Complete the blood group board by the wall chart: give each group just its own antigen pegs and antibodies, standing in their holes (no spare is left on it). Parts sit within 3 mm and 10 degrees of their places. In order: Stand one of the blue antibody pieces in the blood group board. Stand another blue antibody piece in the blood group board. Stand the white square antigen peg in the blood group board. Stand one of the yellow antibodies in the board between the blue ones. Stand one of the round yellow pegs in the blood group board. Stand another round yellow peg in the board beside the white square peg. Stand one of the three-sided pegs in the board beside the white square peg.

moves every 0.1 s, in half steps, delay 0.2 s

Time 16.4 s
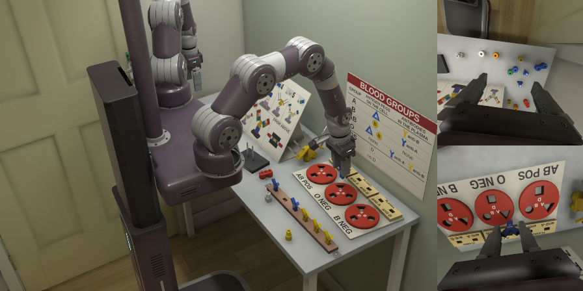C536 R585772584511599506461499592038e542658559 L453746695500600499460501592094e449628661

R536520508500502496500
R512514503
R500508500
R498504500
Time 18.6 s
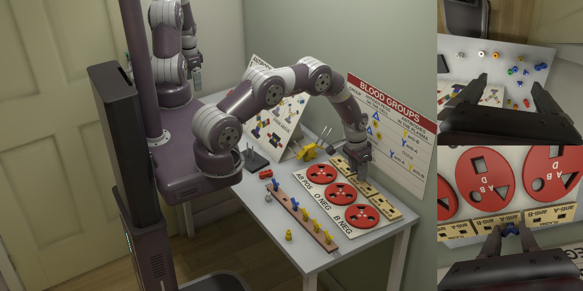C536 R592781586513599505461501592038e546671560 L453746695500600499460501592094e449628661

R498502498500500502510
R498502498500500500506
R500500498
R500496498502500500500
hold
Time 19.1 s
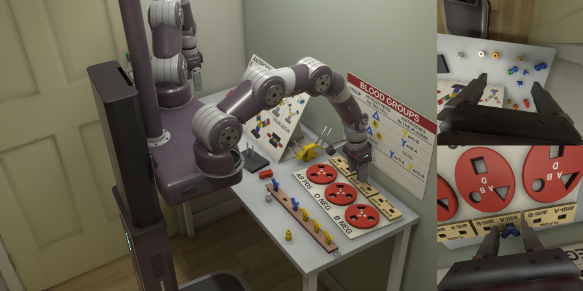C536 R592782586513599505461501592044e546671560 L453746695500600499460501592094e449628661

hold
hold
hold
R498486498
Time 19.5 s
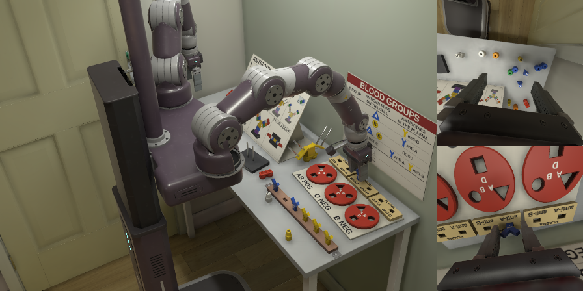C536 R592781586513599506461500592044e546671560 L453746695500600499460501592094e449628661

R494474496
R479468487
R457470476500498500500
R428478463502496502500
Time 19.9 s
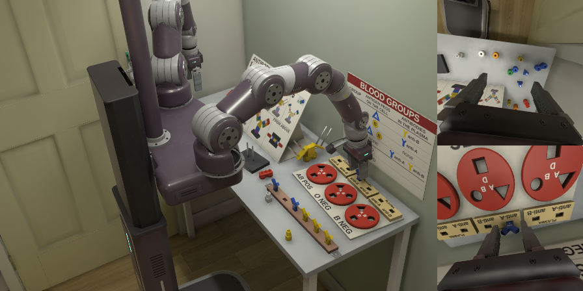C536 R590777585513599506461500592044e545666559 L453746695500600499460501592094e449628661

R404486452502496502503
R392492445500496502500
R389494443500496502500
R389496441500496502500
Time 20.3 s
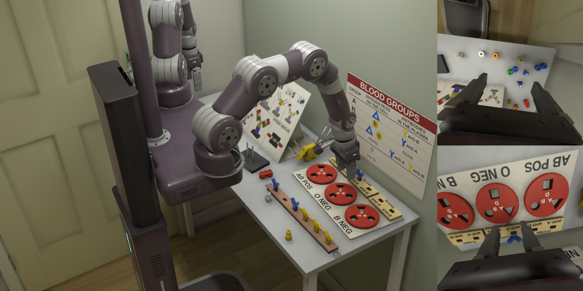C536 R575774577513599507459499591047e540654556 L453746695500600499460501592094e449628661

R389496441500496502500e478472493 Le502500500
R392498445500496502500e482480497
R400500449500496502500e484490499 Le500498500
R418504456500496502500
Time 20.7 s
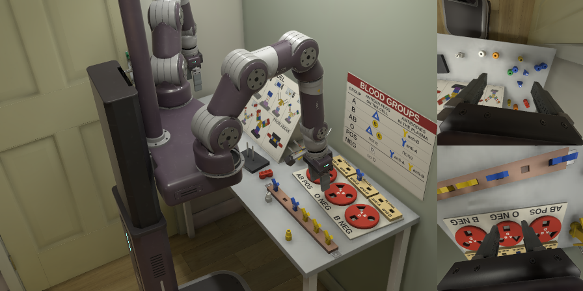C536 R551773565512599508456499590047e534647554 L453746695500600499460501592094e449628661

R439508467
R465510480
R486512491
R496508496
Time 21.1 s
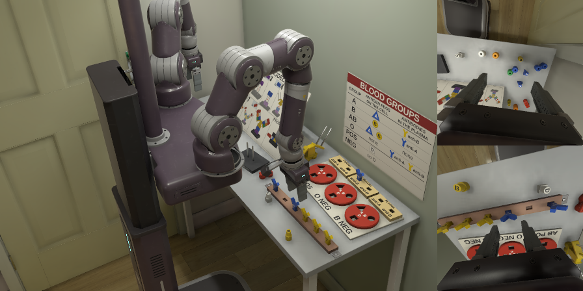C536 R535775557512599508454498589047e532649554 L453746695500600499460501592094e449628661

hold
hold
hold
hold
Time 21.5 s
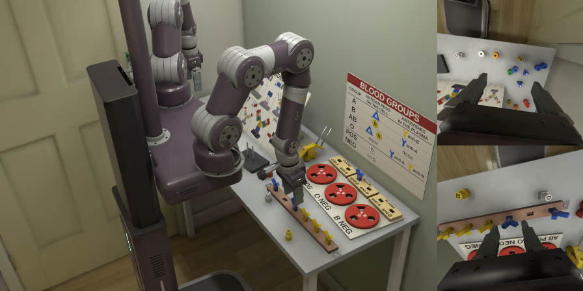C536 R535776556511599508454498589047e533650555 L453746695500600499460501592094e449628661

R500508498
R500518498500498500500
R498524498
R498524496
R498520496
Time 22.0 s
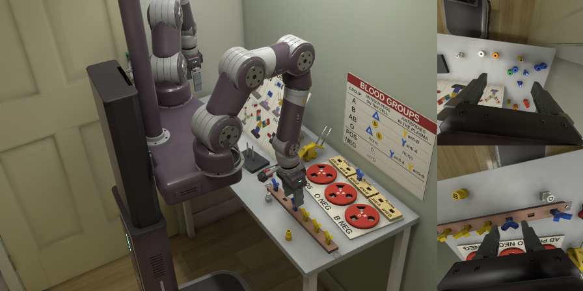C536 R535780557511599508453498589047e534653556 L453746695500600499460501592094e449628661

R498512498
hold
R500500498
R500500498500500498484
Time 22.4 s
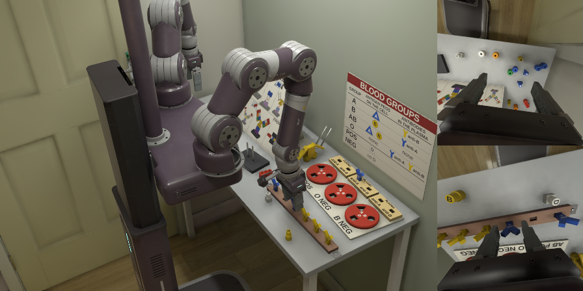C536 R535782556511599508453498589047e535657556 L453746695500600499460501592094e449628661

hold
hold
hold
hold
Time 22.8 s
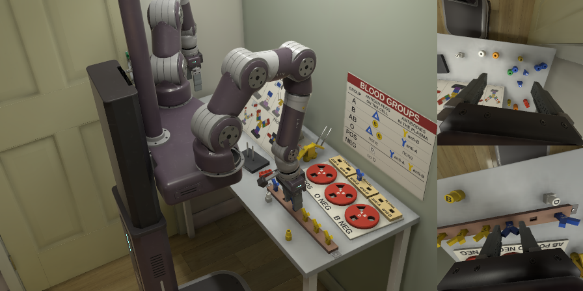C536 R535783557512599507453499589038e535657556 L453746695500600499460501592094e449628661

R500498496500500500504
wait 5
R498486498
R500472498
R510462498
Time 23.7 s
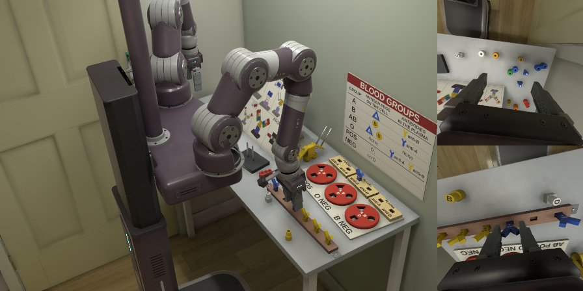C536 R535781556512599507453499589038e534656556 L453746695500600499460501592094e449628661

R524456499500502500500
R556462499
R586476500498504500500
R606488499
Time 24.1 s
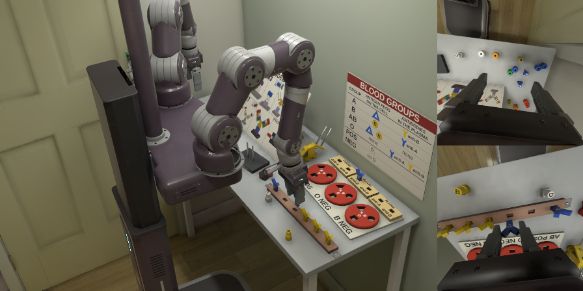C536 R539774557512599507454499589038e534647552 L453746695500600499460501592094e449628661

R616496501498504498500
R618500501498506498500
R618500501
R618498499500504498500
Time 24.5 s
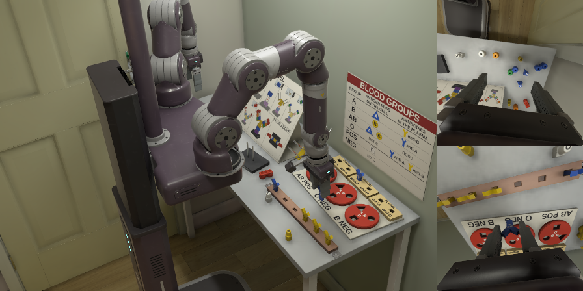C536 R566772558512599505457501591038e541648547 L453746695500600499460501592094e449628661

R616500499500506498500
R610502499
R598506501502504498500
R576514502
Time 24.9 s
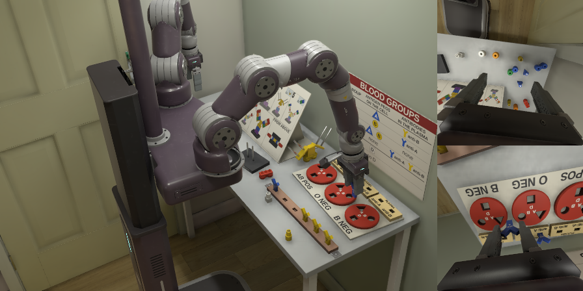C536 R588772558512599505460500592038e549656544 L453746695500600499460501592094e449628661

R552520500
R526518499
R508512500
R500508500
